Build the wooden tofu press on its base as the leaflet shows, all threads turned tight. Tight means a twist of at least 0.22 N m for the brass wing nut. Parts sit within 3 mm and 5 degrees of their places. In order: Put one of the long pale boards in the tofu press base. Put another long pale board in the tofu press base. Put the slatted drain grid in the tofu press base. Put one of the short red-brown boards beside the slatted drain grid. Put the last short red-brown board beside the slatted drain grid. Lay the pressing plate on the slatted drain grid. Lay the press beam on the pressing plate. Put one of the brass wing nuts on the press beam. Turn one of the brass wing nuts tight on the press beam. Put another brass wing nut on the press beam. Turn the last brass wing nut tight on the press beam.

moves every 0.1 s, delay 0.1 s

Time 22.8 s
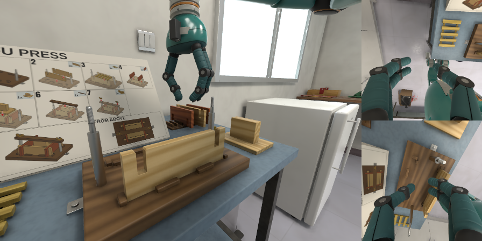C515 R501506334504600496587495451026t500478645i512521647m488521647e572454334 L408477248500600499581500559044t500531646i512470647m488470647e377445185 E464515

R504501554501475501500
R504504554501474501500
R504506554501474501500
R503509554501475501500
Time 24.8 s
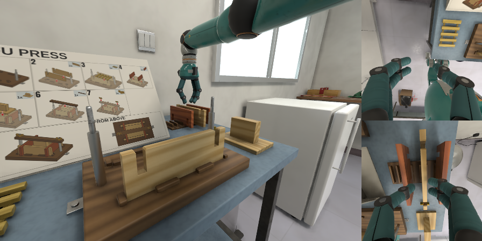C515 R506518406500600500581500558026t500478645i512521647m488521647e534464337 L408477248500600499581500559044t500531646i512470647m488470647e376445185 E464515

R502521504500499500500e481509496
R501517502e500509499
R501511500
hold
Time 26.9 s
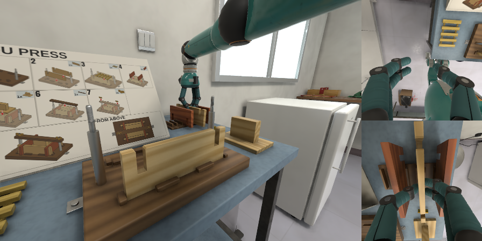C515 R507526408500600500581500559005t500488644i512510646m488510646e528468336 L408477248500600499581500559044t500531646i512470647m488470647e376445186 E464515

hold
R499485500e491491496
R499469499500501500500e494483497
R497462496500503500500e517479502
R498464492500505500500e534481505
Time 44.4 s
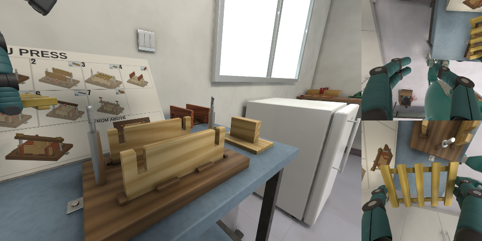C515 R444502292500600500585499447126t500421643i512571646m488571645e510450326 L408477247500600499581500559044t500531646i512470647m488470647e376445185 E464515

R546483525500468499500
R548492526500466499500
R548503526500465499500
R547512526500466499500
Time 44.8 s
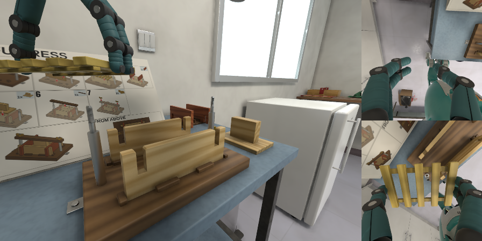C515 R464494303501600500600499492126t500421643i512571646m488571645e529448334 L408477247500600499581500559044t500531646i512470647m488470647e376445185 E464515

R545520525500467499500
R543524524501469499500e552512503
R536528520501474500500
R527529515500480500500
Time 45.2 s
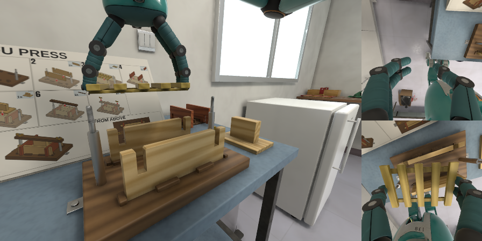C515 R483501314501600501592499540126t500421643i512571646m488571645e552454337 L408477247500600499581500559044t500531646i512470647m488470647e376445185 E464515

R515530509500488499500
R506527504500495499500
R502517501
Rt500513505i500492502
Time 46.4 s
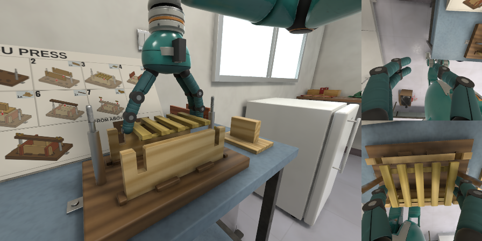C515 R491518318500600501582500557126t500421644i512571645m488571645e563462337 L408477247500600499581500559044t500531646i512470647m488470647e376445185 E464515

R500507500
hold
hold
R500501500
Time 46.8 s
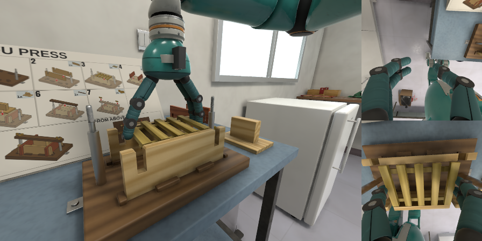C515 R491520318499600501582500557126t500421644i512572645m488571645e563463337 L408477247500600499581500559044t500531646i512470647m488470647e376445185 E464515

hold
hold
hold
R500510500
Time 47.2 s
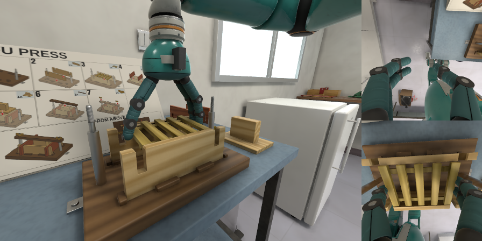C515 R491520318499600501582500557126t500421644i512572645m488571645e563463337 L408477247500600499581500559044t500531646i512470647m488470647e376445185 E464515

R500519500
R500524500
R500523500
R500520500
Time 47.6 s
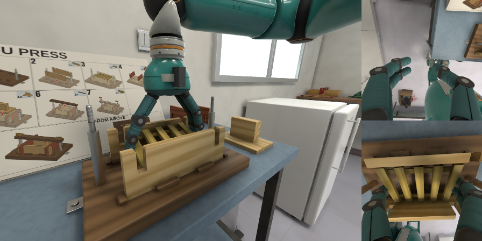C515 R491528318500600500582500557126t500421644i512572645m488571645e563467337 L408477247500600499581500559044t500531646i512470647m488470647e376445185 E464515

R500518500
R500514500e500503500
R500509500
R500504500
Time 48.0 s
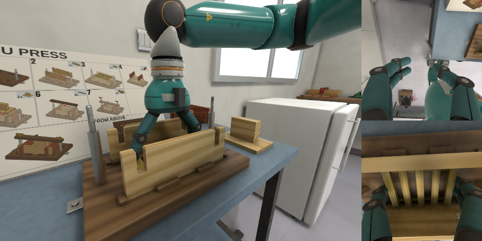C515 R491535318499600500582500557126t500421644i512571645m488571645e563470337 L408477247500600499581500559044t500531646i512470647m488470647e376445185 E464515

R500502500
hold
R500502500
Rt500510504i500494502m500493502
Rt500503502i500498501m500498501
Rt500499500i500501500m500501500
Rt500498499i500502500m500502500
Rt500498498i500503500m500503500
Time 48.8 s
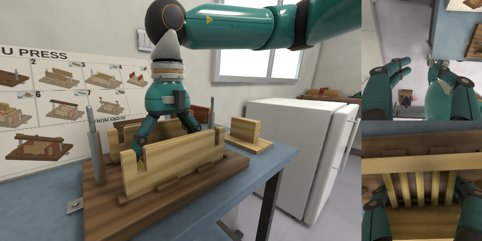C515 R491536318499600501582500557126t500420643i512573645m488572645e563470337 L408477247500600499581500559044t500531646i512470647m488470647e376445185 E464515

Rt500497497i500504500m500504500
Rt500494496i500509496m500510496
Rt500498499i500509496m500509496
Rt500501501i500505497m500505497
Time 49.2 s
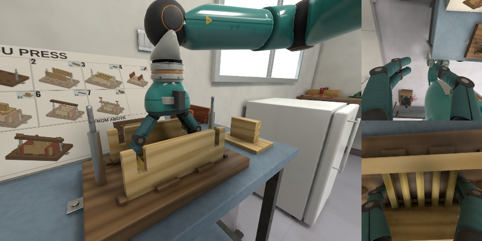C515 R491536318500600501582500557126t500416640i512578644m488578644e563470338 L408477247500600499581500559044t500531646i512470647m488470647e376445185 E464515

Ri500500499m500501500
Rt500502501i500498501m500498501
hold
R500497500t500506503i500497502m500494503
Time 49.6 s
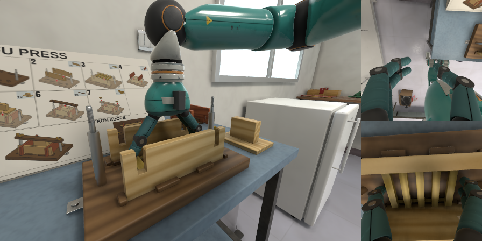C515 R491536318499600501582500557126t500417641i512582642m488582642e563470337 L408477247500600499581500559044t500531646i512470647m488470647e376445185 E464515

R500483500t500512504i500489504m500487504
R500466500i500487504m500488504
R500454500t500507502
R501448502i500490501m500488501
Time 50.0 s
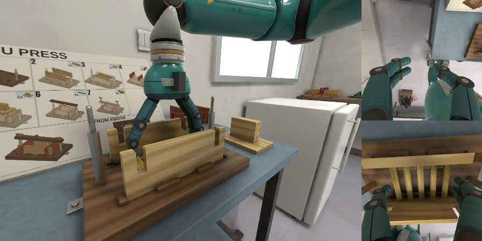C515 R491526318499600501582500557125t500428645i512571646m488571646e563467337 L408477247500600499581500559044t500531646i512470647m488470647e376445185 E464515

R504448511t500502500i500487500m500487500
R507453521t500504500i500488500m500488500
R510464533t500510500i500488500m500488500
R513476543t500511500i500488500m500488500
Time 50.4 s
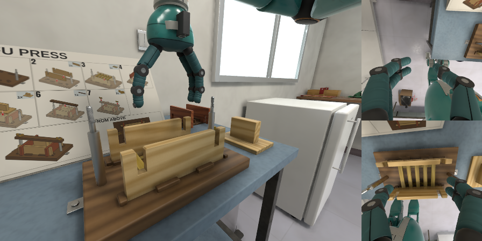C515 R493505324499600501582500558107t500432646i512557646m488557646e566457336 L408477247500600499581500559044t500531646i512470647m488470647e376445185 E464515

R515487550t500510500i500488500m500488500e515494495
R516495552t500509500i500488500m500488500e512497496
R517500553500500500500t500508500i500488500m500488500e509499497
R517504553t500509500i500488500m500488500
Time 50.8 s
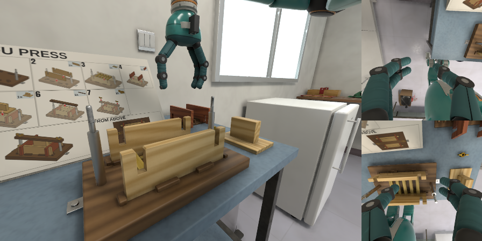C515 R499500346499600500582501558080t500445646i512543646m488542647e572455334 L408477247500600499581500559044t500531646i512470647m488470647e376445185 E464515

R516507552t500510500i500488500m500488500
R516512551t500511500i500488500m500488500
R515513551t500510500i500488500m500488500
R515514551t500511500i500495500m500495500
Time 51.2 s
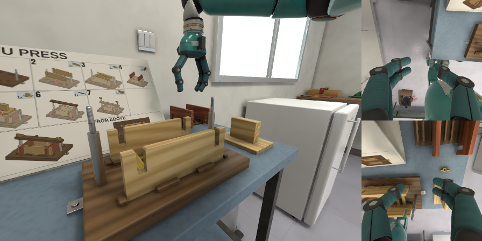C515 R507503369499600499582501557054t500457646i512529647m488528647e572457334 L408477247500600499581500559044t500531646i512470647m488470647e376445185 E464515

R515516551501499499500t500512500i500495500m500495500
R515517550t500512500i500496500
R513518549t500512500
R512518547t500503499i500496499m500496499
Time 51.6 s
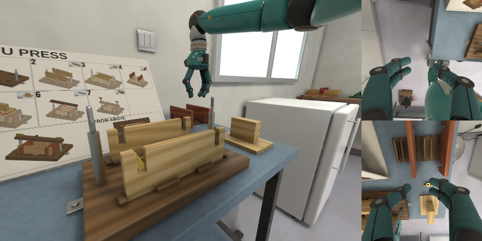C515 R513510391500600499581501558034t500471646i512522647m488522647e565461336 L408477247500600499581500559044t500531646i512470647m488470647e376445185 E464515

R510516539t500505500i500499500m500499500
R508513530t500503499i500498500m500498500
R506509523501500500500t500503500i500501500m500501500
R503505514i500501500m500501500
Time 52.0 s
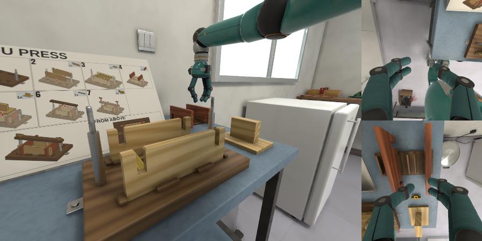C515 R518517406499600500581501558026t500477645i512520646m488520646e551464338 L408477247500600499581500559044t500531646i512470647m488470647e376445185 E464515

R501502505
hold
hold
R501509504
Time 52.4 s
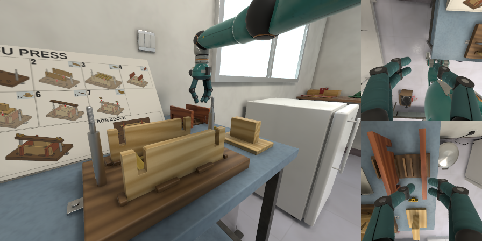C515 R518518408500600500581500558026t500477645i512521646m488521646e544464338 L408477247500600499581500559044t500531646i512470647m488470647e376445185 E464515

R503518507
R502522505500499499500
R501520502
R500512501
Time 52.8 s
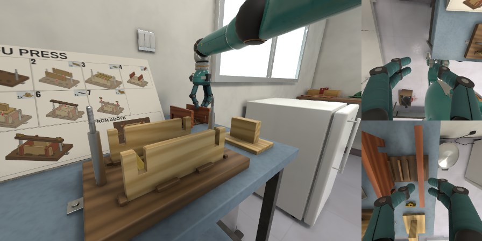C515 R520526410500600500581500559026t500477645i512521646m488521646e538468338 L408477247500600499581500559044t500531646i512470647m488470647e377445185 E464515

hold
hold
Rt500504500i500496500m500496500
Rt500505500
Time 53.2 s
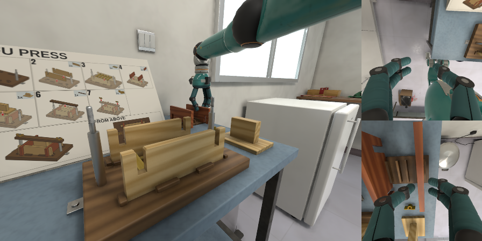C515 R519527410500600500581500559026t500478645i512521646m488521646e537469338 L408477247500600499581500559044t500531646i512470647m488470647e377445185 E464515

Rt500505500i500496500m500495500
Rt500505500i500496500m500495500
R500500500t500505500i500496500m500495500
Rt500505500i500496500m500495500
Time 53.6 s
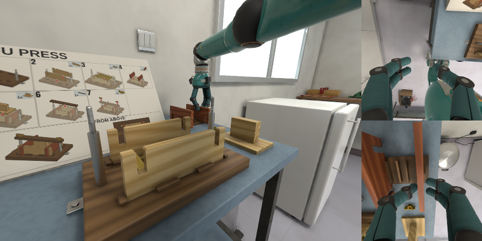C515 R519527410500600500581500559013t500485645i512515646m488514646e537469338 L408477247500600499581500559044t500531646i512470647m488470647e376445185 E464515

Rt500505500i500496500m500495500
Rt500501500i500496500m500499500
Rt500502500i500499500m500499500
Rt500517491i500488495m500487494
Rt500532480i500476488m500475487
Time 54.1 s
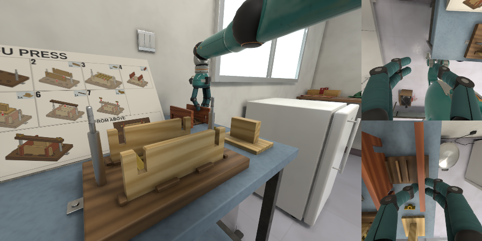C515 R519527410500600500581500559009t500486646i512513647m488513647e537469338 L408477247500600499581500559044t500531646i512470647m488470647e376445185 E464515

Rt500540469i500468480m500467479
Rt500538471m500467480
Rt500537472i500468481
hold
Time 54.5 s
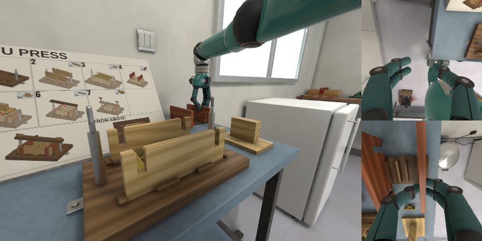C515 R519527410500600500581500559005t500490644i512512646m488512646e537469338 L408477247500600499581500559044t500531646i512470647m488470647e376445185 E464515

hold
R500486499500501500500
R499472498500503500500
R498468494500507500500
R498473489500512500500
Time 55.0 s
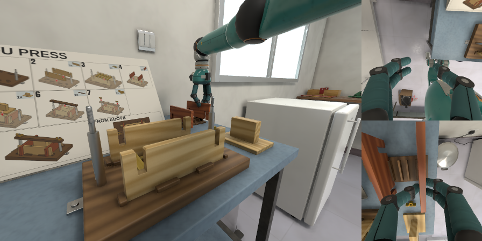C515 R519521410500600500582499557005t500490644i512512646m488512646e538466338 L408477247500600499581500559044t500531646i512470647m488470647e376445185 E464515

R498475485500517500500
R496477478500525500500
R494478472500533500500
R493479469499537500500
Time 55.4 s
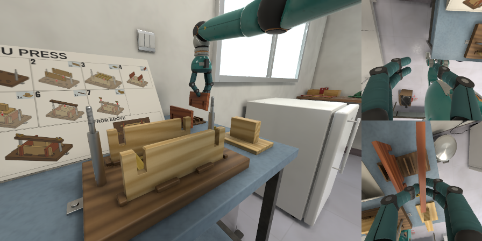C515 R518510404501600501594499534005t500490644i512512646m488512646e552461338 L408477247500600499581500559044t500531646i512470647m488470647e376445185 E464515

R493479467499538500500
R492479467499538499500
R493480468499538499500
R492481468499538500500
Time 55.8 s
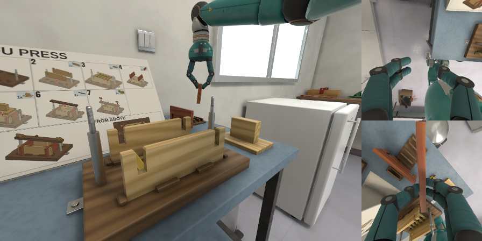C515 R515501390502600499598498479005t500490644i512512646m488512646e564457336 L408477247500600499581500559044t500531646i512470647m488470647e376445185 E464515

R493483468500539500500
R493485467499538499500
R493486467499538500500e510491496
R493488468499539500500e511490495
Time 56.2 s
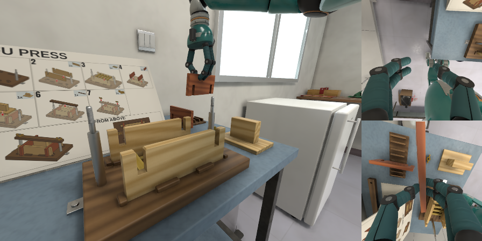C515 R512493375502600498572497430005t500490644i512512646m488512646e569454335 L408477247500600499581500559044t500531646i512470647m488470647e376445185 E464515

R493490468499539500500t500536473i500467480
R493491468499538500500
R494493468498538500500
R494495468498538500500
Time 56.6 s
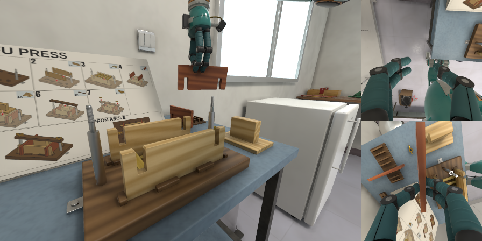C515 R509488361500600497523497403005t500490644i512512646m488512646e574450333 L408477247500600499581500559044t500531646i512470647m488470647e376445185 E464515

R493496468499538500500
R493497468499539501500
R493500468499539501500
R494507469499537500500
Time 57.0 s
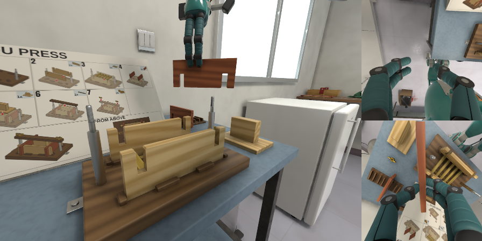C515 R506487347498600496466496406005t500490644i512512646m488512646e577449331 L408477247500600499581500559044t500531646i512470647m488470647e376445185 E464515

R494513471498534500500
R495520478498527501500e507499497
R497525485499519501500
R498528491500511500500
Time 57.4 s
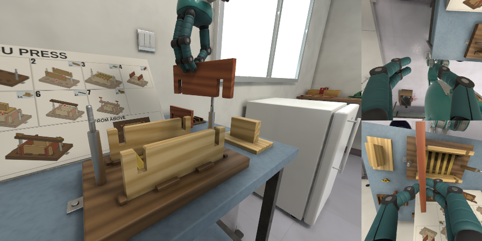C515 R504492335495600496426494433005t500490644i512512646m488512646e579448330 L408477247500600499581500559044t500531646i512470647m488470647e376445185 E464515

R499528496500505500500
R500517499
hold
R500500500500500500500
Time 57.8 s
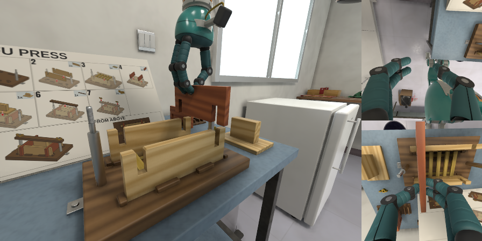C515 R503503332495600497419494441005t500490644i512512646m488512646e580451330 L408477247500600499581500559044t500531646i512470647m488470647e377445185 E464515

Rt500536475m500466480
R500500500499500500500
R501503501498500501500
R501507501497501502500
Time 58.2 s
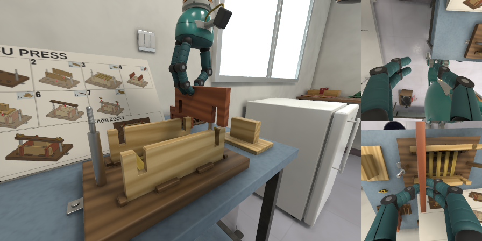C515 R503503332495600496419494441005t500490644i512512646m488512646e580451330 L408477247500600499581500559044t500531646i512470647m488470647e377445185 E464515

R501512500
R500517500499500501500
R500519500
R500518500
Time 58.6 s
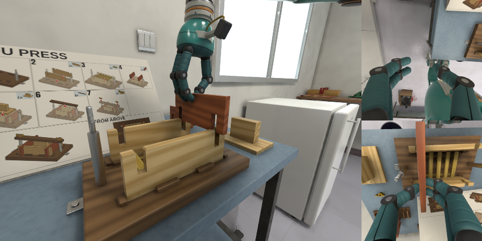C515 R503508332493600493419490442005t500490644i512512646m488512646e582452330 L408477247500600499581500559044t500531646i512470647m488470647e376445185 E464515

R500511499
hold
hold
hold
